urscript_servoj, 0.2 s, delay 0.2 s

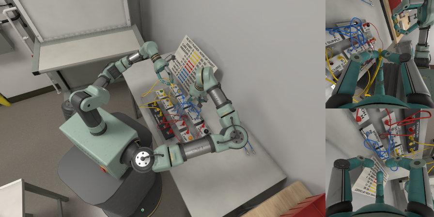R joints 101 47 -75 107 -122 119 108, 498 -206 271, 20 16 -97, -8 99 15, 29, tips 0 -23 132, 20 11 132, -19 11 133. L joints 76 20 -51 75 -92 101 -83, 522 -32 275, -29 -83 -47, -11 -46 88, 7, tips 0 12 146, 9 -5 145, -10 -6 145. Torso joints 327. Base. Camera -106 -405 1044, 47 32 -82, 57 -82 0
servoj([1.7657, 0.8138, -1.3003, 1.8612, -2.1207, 2.0730, 1.8891]) # right
rq_move(203) # right
set_thumb([0.000, -0.023, 0.132]) # right
set_index([0.020, 0.011, 0.132]) # right
set_middle([-0.019, 0.011, 0.133]) # right
servoj([1.3220, 0.3499, -0.8846, 1.3087, -1.6139, 1.7692, -1.4425]) # left
rq_move(243) # left
set_thumb([0.000, 0.012, 0.146]) # left
set_index([0.009, -0.005, 0.145]) # left
set_middle([-0.010, -0.006, 0.145]) # left
set_torso([0.327])
set_base([0.000, 0.000, 0.0000])

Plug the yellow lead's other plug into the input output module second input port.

servoj([1.8885, 0.9338, -1.4505, 1.7810, -2.0890, 2.1694, 1.4183]) # right
servoj([1.5139, 0.3961, -1.1672, 1.5306, -1.8518, 1.8702, -1.5971]) # left
rq_move(216) # left
set_thumb([0.000, -0.012, 0.129]) # left
set_index([-0.018, 0.012, 0.122]) # left
set_middle([0.018, 0.013, 0.120]) # left
